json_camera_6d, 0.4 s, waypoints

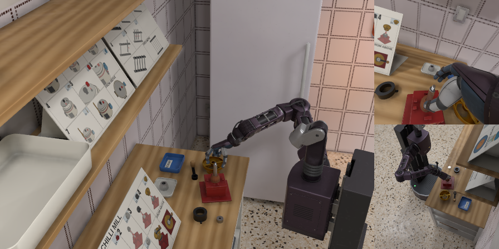R 121 167 1834, -20 97 15, -91 -24 33, 54, tips 12 5 104, 20 71 106, 5 73 105, -8 34 55, -18 33 50. Base. Camera 1281, -3 -85 -53
{"arm": {"position": [0.121, 0.167, 1.834], "rotation": [-0.356, 0.075, -0.932, -0.913, -0.240, 0.329], "gripper": 0.054, "thumb": [0.012, 0.005, 0.104], "index": [0.020, 0.071, 0.106], "middle": [0.005, 0.073, 0.105], "ring": [-0.008, 0.034, 0.055], "little": [-0.018, 0.033, 0.050]}, "base": [0.000, 0.000, 0.000]}

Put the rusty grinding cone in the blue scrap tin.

{"arm": {"position": [0.123, 0.222, 1.868], "rotation": [-0.355, 0.075, -0.932, -0.913, -0.240, 0.329], "gripper": 0.043, "thumb": [0.012, 0.012, 0.104], "index": [0.020, 0.068, 0.105], "middle": [0.005, 0.068, 0.105], "ring": [-0.009, 0.034, 0.055], "little": [-0.018, 0.033, 0.049]}, "base": [0.000, 0.000, 0.000]}
